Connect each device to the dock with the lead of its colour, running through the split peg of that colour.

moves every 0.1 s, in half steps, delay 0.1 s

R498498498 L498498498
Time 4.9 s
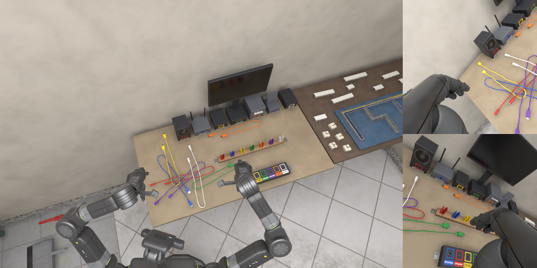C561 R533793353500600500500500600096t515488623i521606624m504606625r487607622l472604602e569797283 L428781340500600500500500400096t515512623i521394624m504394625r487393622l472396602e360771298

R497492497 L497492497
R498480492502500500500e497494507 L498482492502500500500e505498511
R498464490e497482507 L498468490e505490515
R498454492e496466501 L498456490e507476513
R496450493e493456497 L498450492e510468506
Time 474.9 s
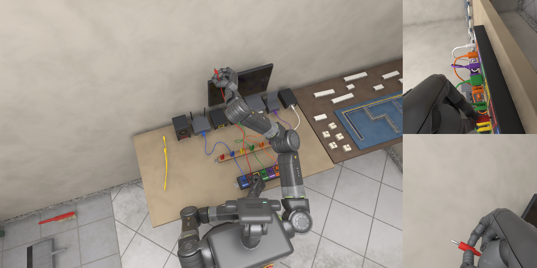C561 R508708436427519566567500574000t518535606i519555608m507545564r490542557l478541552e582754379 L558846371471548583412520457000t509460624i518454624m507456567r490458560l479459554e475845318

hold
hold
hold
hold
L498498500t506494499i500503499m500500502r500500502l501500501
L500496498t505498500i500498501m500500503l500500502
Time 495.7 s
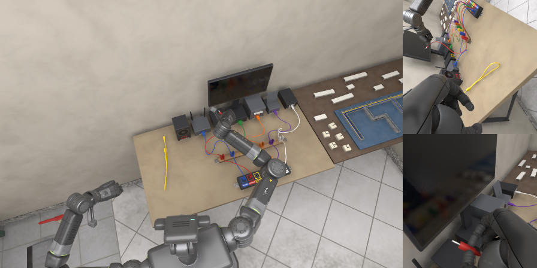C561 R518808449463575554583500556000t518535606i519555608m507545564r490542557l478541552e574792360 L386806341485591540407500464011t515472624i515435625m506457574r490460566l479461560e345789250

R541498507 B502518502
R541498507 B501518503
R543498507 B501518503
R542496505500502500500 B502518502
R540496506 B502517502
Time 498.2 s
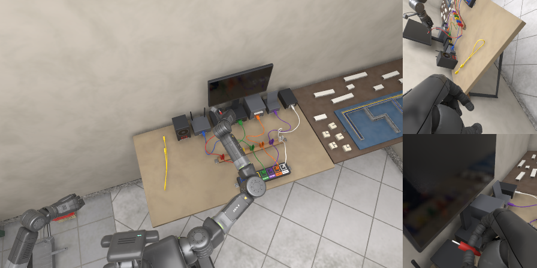C561 R518808449463575554583500556000t518535606i519555608m507545564r490542557l478541552e548788338 L343806326484591539408500461011t515472624i515435625m506457574r490460566l479461560e306789233

R523496501 B501510501
R521496502 B501509501
R519498502 B501509502
R519498504500502500500 B501508501
R517496502 B501508501
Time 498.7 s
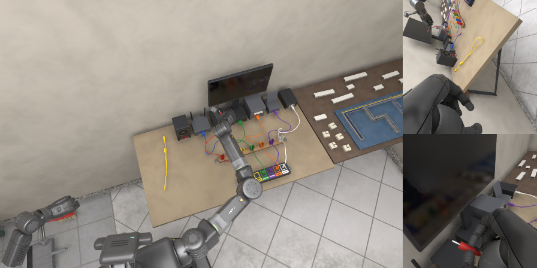C561 R518808449463575554583500556000t518535606i519555608m507545564r490542557l478541552e544788336 L338806324483591539408500460011t515472624i515435625m506457574r490460566l479461560e301789230

R515496501 B500507501
R515498501 B500507501
R513498501 B501506501
R513496501 B501505501
R511498502 B500504501
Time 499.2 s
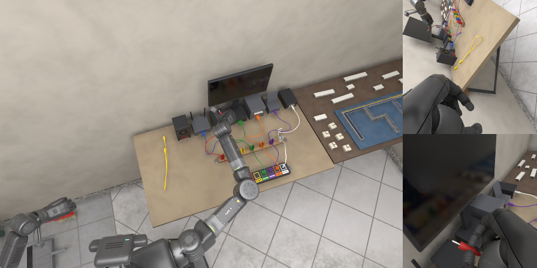C561 R518808449463575555583500556000t518535606i519555608m507545564r490542557l478541552e540788335 L334806322483591539408500460011t515472624i515435625m506457574r490460566l479461560e298789229

R510498500 B500504500
R510498498 B501504500
R506496499 B501503500
R502498500 B500502501
R502498500
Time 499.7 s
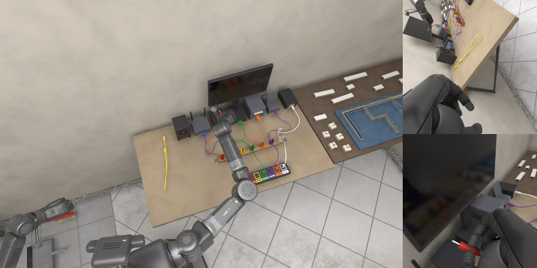C561 R518808449463575554583500556000t518535606i519555608m507545564r490542557l478541552e538788334 L332806322483591539408500460011t515472624i515435625m506457574r490460566l479461560e296789228

B500501500
hold
R500496498
hold
hold
R495500497
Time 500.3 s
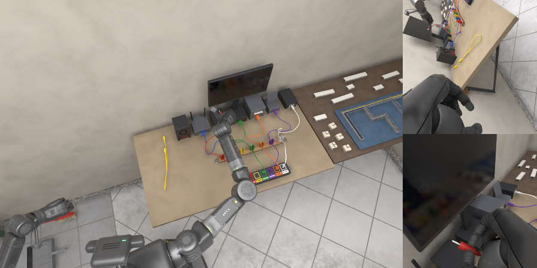C561 R518808449463575554583500556000t518535606i519555608m507545564r490542557l478541552e538788334 L332806322483591539408500460011t515472624i515435625m506457574r490460566l479461560e295789228

R476510485498502498500
R453524471493504497500
R429538458491506496500
R411550450489508494500
R400556446487508495500t502504498i501495497
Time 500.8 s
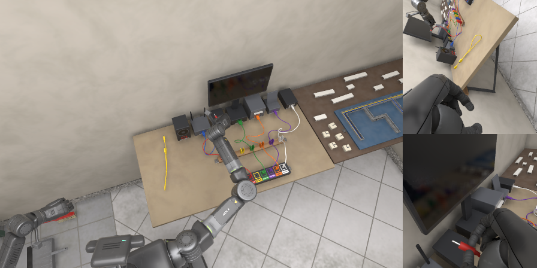C561 R509813444466578552584501554000t518535606i519555608m507545564r490542557l478541552e538789334 L332806321483591539408500460011t515472624i515435625m506457574r490460566l479461560e295789228

R398556445487508495500t502505498i501494497m500500499
R400556444487508495500t501506497i501494496l500501499e463520529
R402558446485508495500t500507497i501493496r500501499
R409564448482510494500t501508496i502492495m500500499 L500498498502498500500
R417576451479512490500t501507497i502493496 L500500498503498497500
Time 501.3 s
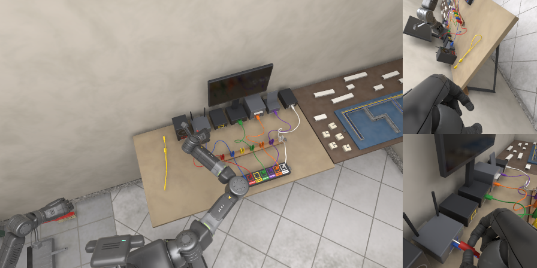C561 R483829429474585545588503547000t519535606i519555608m507545564r490543557l478542551e529795341 L332806321483591539408500460011t515472624i515435625m506457574r490460566l479461560e295789228

R438590460474514485500t500504499i501496498 L500500498507496496500
R459600470469514482500e427534530 L499498496511494494500
R480588482472512484500m500500501l501499501 L501498496513492493500
R496564491479510488500i500495497r500499501 L501498496511494495500
R503536493489506494500
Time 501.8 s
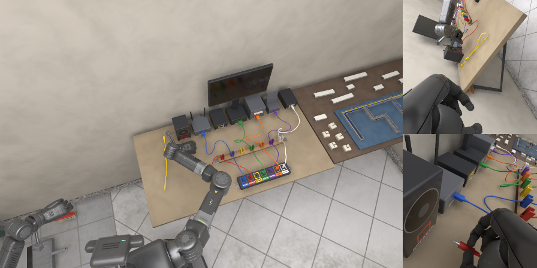C561 R469853420490596526593500536000t518535607i519555608m507545563r490543556l478542551e512805349 L332806321485588545411507456011t515472624i515435625m506457574r490460566l479461560e296788222

Ri501496497
R502498500
hold
R500496500500500500500
R498496502t501505498i501495497
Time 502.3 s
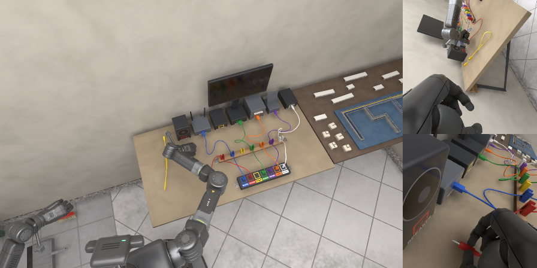C561 R469858419493597521594500533000t518535607i519555608m507545564r490542557l479541552e509807349 L332806321485587547411509455011t515472624i515435625m506457574r490460566l479461560e296788220

R495496515498500500500i501494497
R490494531498500498500t501506497m500500499r499501499l500501499
R488494538498500498500
R489496533
R494498520
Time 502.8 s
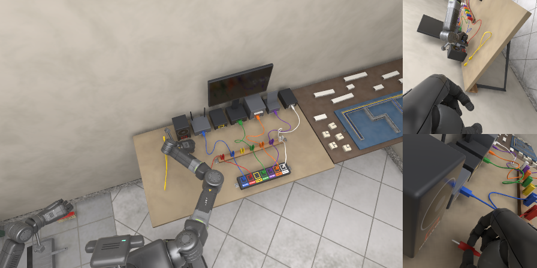C561 R467857425494598519594500533000t519535606i519555608m507545563r490543557l478542551e503806352 L332806321485587547411509455011t515472624i515435625m506457574r490460566l479461560e296788220

hold
R502496500 L503496497
hold
hold
hold
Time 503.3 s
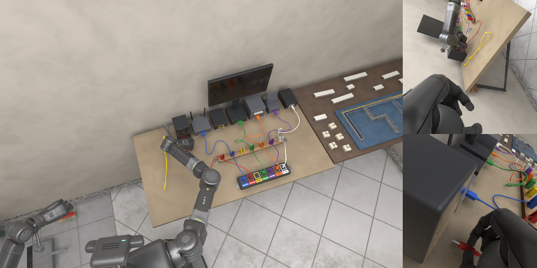C561 R467857427494598519594500533000t519535606i519555608m507545563r489543556l478542551e500806353 L332806321485587547411509455011t515472624i515435625m506457574r490460566l479461560e296788220

hold
R502500500
hold
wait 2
R495496513498502500500
R491496526496502499500
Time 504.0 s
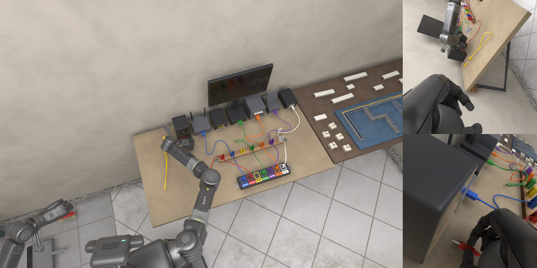C561 R467858428494598519594500533000t519535606i519555608m507545563r489543556l478542551e500806353 L332806321485587547411509455011t515472624i515435625m506457574r490460566l479461560e296788220

R491496524
R495498515
R498496511
R500496508
Ri501493496
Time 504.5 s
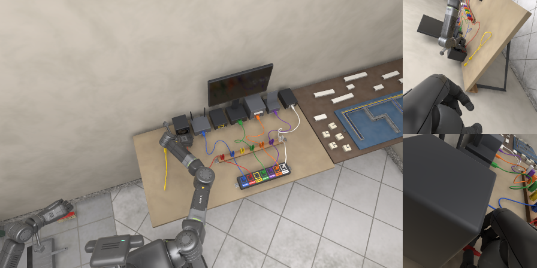C561 R465857433494598517595500532000t518535606i519555608m507545563r489543556l478542551e493805355 L332806321485587547411509455011t515472624i515435625m506457574r490460566l479461560e296788220

Rt501507497i501492495
R498500502t501508496i501491494
Rt502510495i502490493
Rt502511495i502489493
Rt503514493i503486491
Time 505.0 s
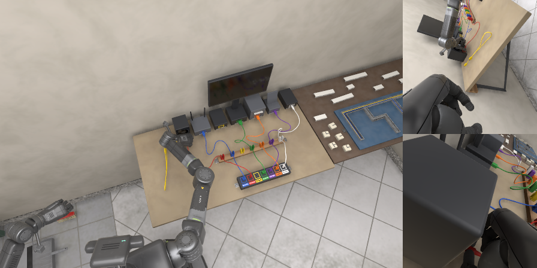C561 R465857433494598518595500532000t518535606i519555608m507545563r489543556l478542551e493805355 L332806321485587547411509455011t515472624i515435625m506457574r490460566l479461560e296788220

R498498502502502502500t503516492i503484489
R494498501502504502500t503516491i502483488
R497498503t504517491i503483488
R497498507
R498498509502502502500
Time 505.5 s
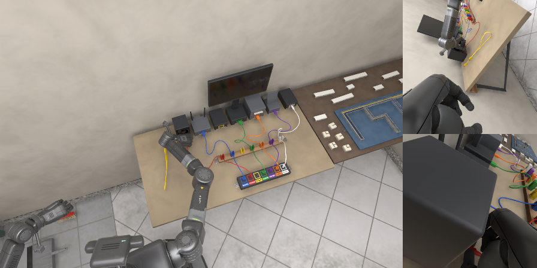C561 R465857434494598519595500530000t517536606i519555608m507545563r489543556l478542551e492805355 L332806321485587547411509455011t515472624i515435625m506457574r490460566l479461560e296788220

R498500509
R498498509
R496498511500500500500
hold
hold
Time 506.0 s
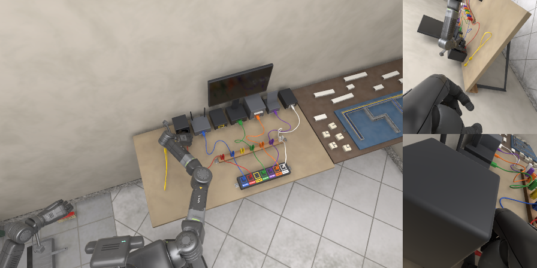C561 R464858435495598519596500529000t517536606i519555608m507545563r489543556l478542551e490805355 L332806321485587547411509455011t515472624i515435625m506457574r490460566l479461560e296788220

hold
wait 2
R500498500t503512494i503488492
R503498493500500500500t501504498i501496498
R503498493t500499500i500501500
R503498493t499498500i500501500
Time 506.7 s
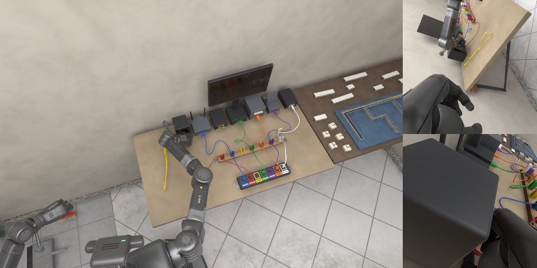C561 R464858434494598520596500529000t517536606i519555609m507545563r489543556l478542551e491805355 L332806321485587547411509455011t515472624i515435625m506457574r490460566l479461560e296788220

R504500489507504503500t499498500i500502500e520500498
R504502483515506505500t500497500i500502499e533506493
R504504481520508506500t500494500i499508499m500499502r500499502l500499501
R502502483518508506500t500494500i499509499m500499506r500498503l501498503
R502502489511504504500t500498500i499506500r501497504l501498506
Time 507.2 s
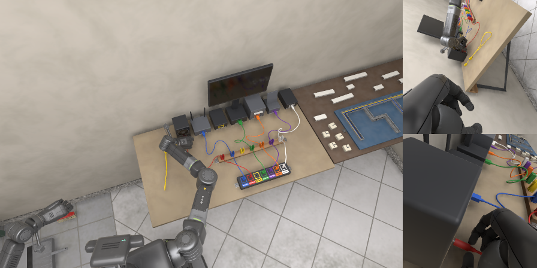C561 R465858432493595530597500525008t517530606i518562608m507544564r490542557l478541552e496806354 L332806321485587547411509455011t515472624i515435625m506457574r490460566l479461560e296788220

Rt501501500i500501500m500500506r500499505l500500504
R500498500m499500506r500500504l500499503
Rr500500504l500500502
Rt500503500i500497500m500500503r500500504l501499503
Rt500504500i500495500
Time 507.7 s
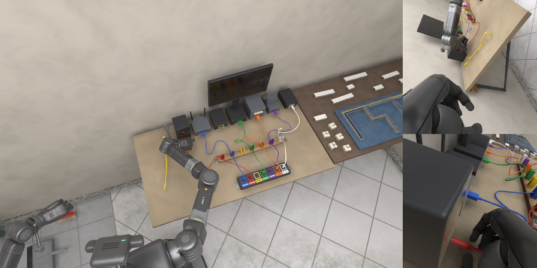C561 R465858431492594533597500524009t518530606i518565608m506544573r490540564l478540557e498807353 L332806321485587547411509455011t515472624i515435625m506457574r490460566l479461560e296788220

R500498498i500495500m500500501
Rt500503500i501495500
Ri501495500
Rt500502500i501495500
R500498500t500502500i500499500
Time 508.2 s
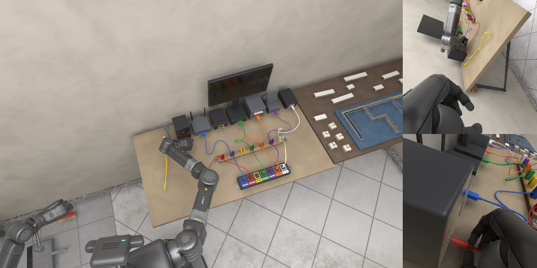C561 R464858431492594533597500524001t518535606i519558608m506543574r490541566l479539559e498808353 L332806321485587547411509455011t515472624i515435625m506457574r490460566l479461560e296788220

R499498504t500503500
R497498507t500503500
R498498509t500503500
R496496509t500499499i500497498
Rt501502498i501493497m500500498r500500498l500500498
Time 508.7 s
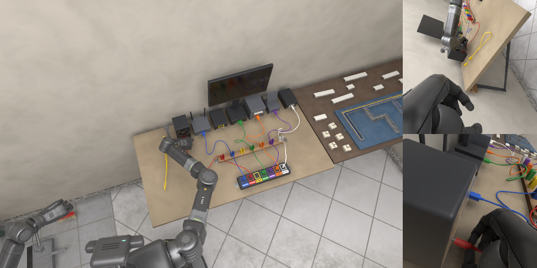C561 R464859432492594533597500524000t516537607i518559609m506544574r490541566l479539559e497807353 L332806321485587547411509455011t515472624i515435625m506457574r490460566l479461560e296788220

R497498505t503506496i502490495m500500497r500500497
Rm500500497l501500497
Rm500500497r500500497
Rt502508496i501491495m500500497r500500497l501501497
R498496502t502509496i501490495m500500497
R499496504m500500497r500500497l500500498
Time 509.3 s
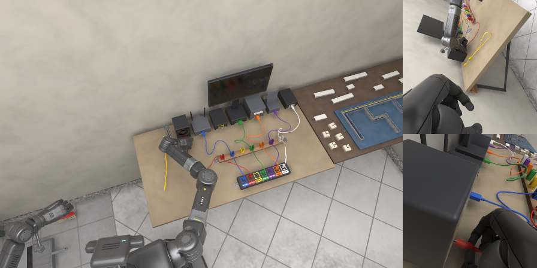C561 R464859433492594533597500523000t517537605i518557608m506544569r490541561l479540555e496807353 L332806321485587547411509455011t515472624i515435625m506457574r490460566l479461560e296788220

R497496507m500500497l500500498
R496496509i502490494m500500497r500501497l500500498
R494498510m500500497l500501498
hold
Rt504509496m500501498r500501498l500501499
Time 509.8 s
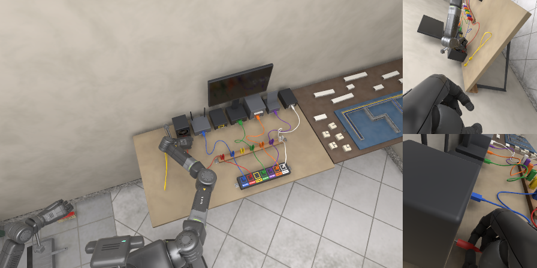C561 R464859433492594533597500523000t516537605i518557608m506544565r490541558l479540552e495807353 L332806321485587547411509455011t515472624i515435625m506457574r490460566l479461560e296788220

hold
Rt504511495i503488494l500501499
R498496509t504513493i503486492r499501499
hold
R495496513i503486491
R493498516t504513493
hold
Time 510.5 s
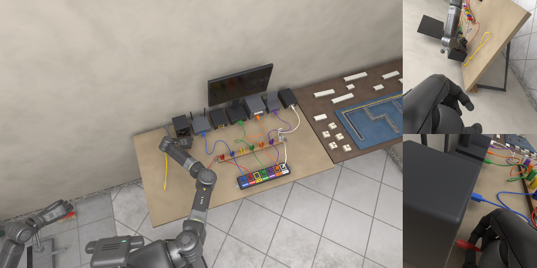C561 R464859433493594533597500523000t516537605i519557608m506545563r490543556l478542551e495807353 L332806321485587547411509455011t515472624i515435625m506457574r490460566l479461560e296788220

hold
R492496512
hold
R494496510t503510496i502489494
R498498500t501503499i501496498
R502498491500500500500t500499500i501500500
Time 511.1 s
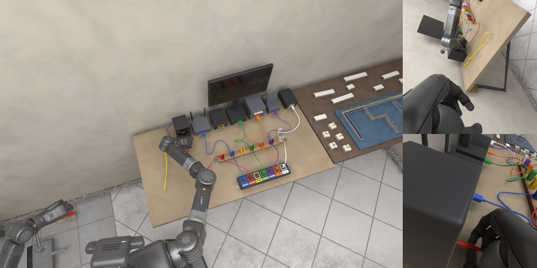C561 R464859434492594533597500523000t515538604i518557608m506545563r490543556l478542551e495807353 L332806321485587547411509455011t515472624i515435625m506457574r490460566l479461560e296788220

R504500491t500498500i500501500
Rt500498499
R503496495t500498500i499502499
R505494493t500495501i499505499m500500502r500499501l500499501
R504494491t501495501i499506499m500499505r501497503
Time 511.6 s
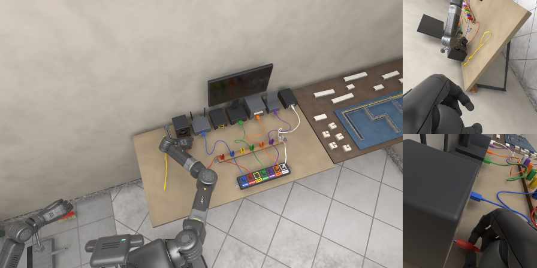C561 R464859433492594533597500523002t515535604i518559608m506545563r490543556l478542551e497808353 L332806321485587546411509455011t515472624i515435625m506457574r490460566l479461560e296788220

Rt502497501i500504500m500500506r500498506l501498505
R501498496t502499501m500500506r500499504l501499503
Ri500500501m500500506r500500503l501499506
Rr500500502
Rm500499503r500500502l500499504
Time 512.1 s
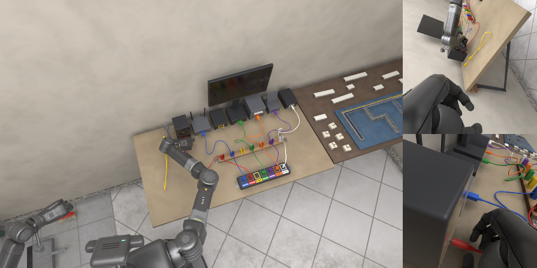C561 R465858431492594533597500523009t517530606i518565608m506544571r490540561l479540555e498808353 L332806321485587547411509455011t515472624i515435625m506457574r490460566l479461560e296788220

Rt501502500i500497500r500500504
R502500498500498502500t501505500i501495500m500500501
R499500496i501495500
Ri500495500
R500498498i500495500
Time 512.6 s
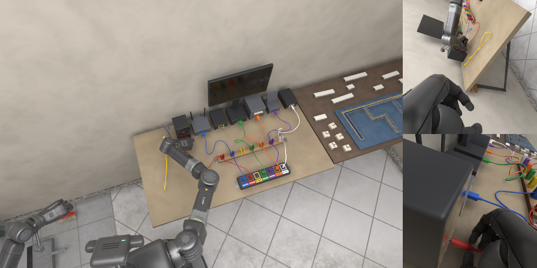C561 R465859431492594533597500524003t518534606i518561608m506543574r490540566l478539559e499808352 L332806321485587547411509455011t515472624i515435625m506457574r490460566l479461560e296788220

Ri501495500
Rt500502500i501494499
R498498502i500500499
R497498507t500503500
R496496509t500500499i500497499
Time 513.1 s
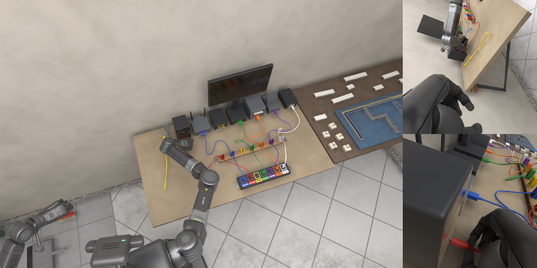C561 R465859431492594533597500524000t518536606i519555608m506544574r490540566l478539559e498808352 L332806321485587547411509455011t515472624i515435625m506457574r490460566l479461560e296788220

R496496509t500502498i501493497m500500497r500500498l501501498
R496496509t501505496i502490495r500500497
Rt502507497i502490495m500500497l501501497
Rm500500497r500500497
R495496505500500500500m500500497r500500497l500500498
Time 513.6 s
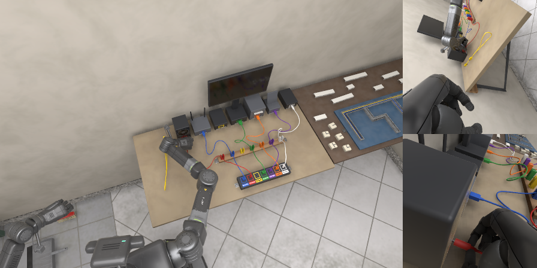C561 R465859432492594533597500524000t516537605i519555608m506544572r490540563l479540557e497808353 L332806321485587547411509455011t515472624i515435625m506457574r490460566l479461560e296788220

Rm500500497r500500497l500500498
Rt503508496i502490494m500500497r500500497l500500498
R497498507t503511494i502487492m500500497l500501498
Ri503487492m500500497r500501497l500501498
R496498511t503512494i503486492m500500497l500501498
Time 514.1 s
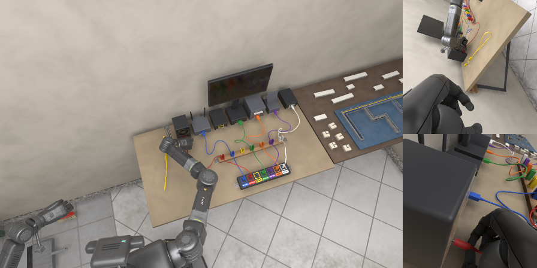C561 R465859432492594533597500523000t516537605i519555608m507544567r490540559l479540554e497808353 L332806321485587547411509455011t515472624i515435625m506457574r490460566l479461560e296788220

R493498514i502486492m500500497l500501498
Rm500501498r500501499
hold
R492498512
Rr499501499
Rt504514493i503484490
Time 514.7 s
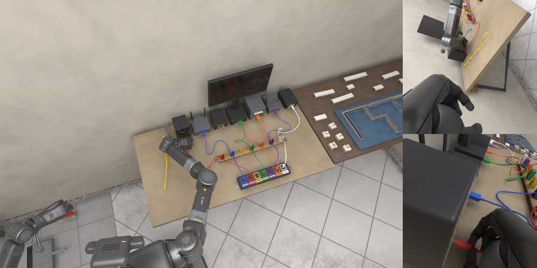C561 R465859433492594533597500523000t515537605i519555608m507545563r490542557l478542551e496808353 L332806321485587547411509455011t515472624i515435625m506457574r490460566l479461560e296788220

R494496511t505515492i504483489r500501499
R495498513t505516491i504482488
hold
R493496516
R491496516
R490496519
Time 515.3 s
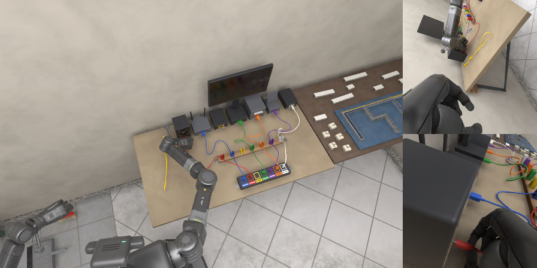C561 R465859433492594533597500523000t514538604i519555608m507545563r490543556l478542551e496808353 L332806321485587547411509455011t515472624i515435625m506457574r490460566l479461560e296788220

hold
hold
R492498510
hold
R493498508t506515492i504483489 Lt500504500i500496500
R498498500t505509496i502489493m500500502r500499502l500499501 Lt500509500i500490500
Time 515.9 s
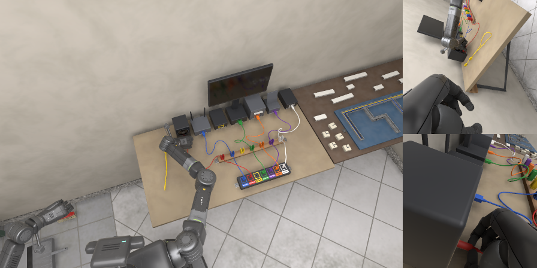C561 R464859434492594533597500523000t513538604i519555608m507545563r490543556l478542551e495808353 L332806321485587547411509455011t515472624i515434625m506457574r490460566l479461560e296788220

R505498493500500500500t504497500i500502498m500499507r500498506l501497503e514494499 Lt500511500i500489500
R505498493t502489502i498512500m500500508l501498507
R503494495t501489502i497514500
R505472487t501489503i498511501m500500505r500500502l500500504
R511448477500498500500t501496501i499504500r500500502
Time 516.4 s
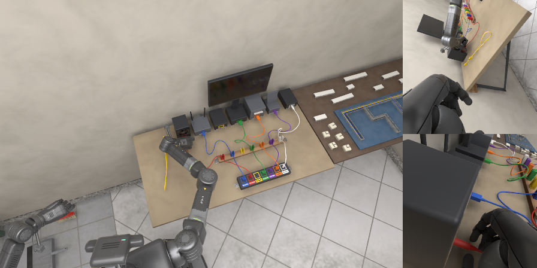C561 R464858433492594533597500523013t517528606i518567608m507545571r490541562l479539558e497807353 L332806321485587546411509455028t515483624i515423625m506457574r490460566l479461560e296788220

R521422467504490501500r500500502l500500502
R531410463507480503500i500499500r500500502
R539410463511466506500r500500502e605460467 L502498500
R541416462516456507500 L500498500
R533418454515450505500r500500501 L498498502502500502500
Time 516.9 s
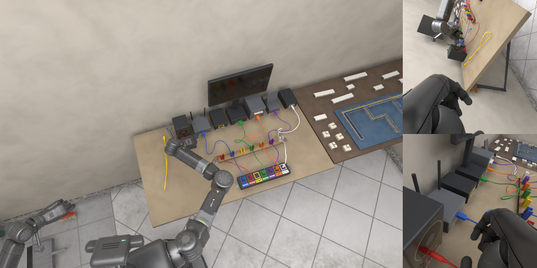C561 R471837424483591537591500541016t518525607i517568608m507544574r490540565l479539560e515800349 L332806321485587547411509455029t515483624i515423625m506457574r490460566l479461560e296788220

R514420444513450505500 L495498505507498505500
R487426431511454504500 L488498511510498508500
R460436421506460501500 L483498516512498510500
R435454420500470498500 L482500520515498511500
R422470423497478497500e480494519 L480500521517498513500
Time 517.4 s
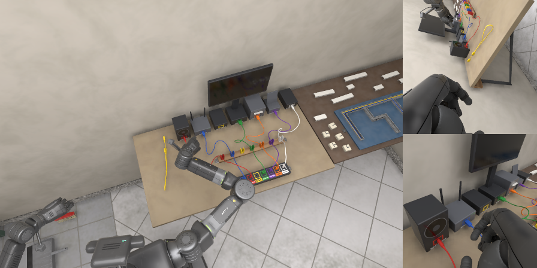C561 R468818407466587536567496574015t518525607i517568608m507544574r490540566l479539560e536791335 L329806325480582553411507454029t515483624i515423625m506457574r490460566l479461560e296788220

R412480425495486495500e457502538 L480500523517498513500
R406486426492490493500e434508553 L480500523517498513500
R406490428490492494500 L480500521515498513500
R406488426492490493500 L480498521518496515500
R406486426492490493500e407478553 L480498523518496515500
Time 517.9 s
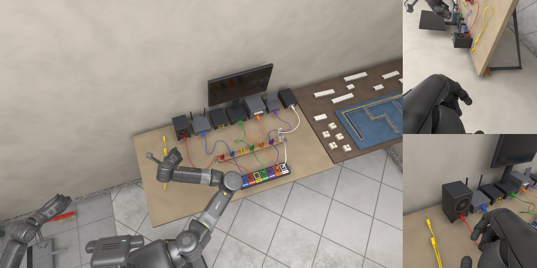C561 R444814387466590527558497581015t518525607i517568608m507544574r490540566l479539560e524792345 L323806331469570564412504454029t515483624i515423625m506457574r490460566l479461560e296789219

R408488426492492493500e406444549 L482498520517498513500
R410488428493492495500e407430541 L482498520517498513500
R418490432493492495500e408432530 L483500518515498511500
R433490445493494495500e420442520 L487500517512498510500
R453492461495494497500e441458509 L490498512510500508500
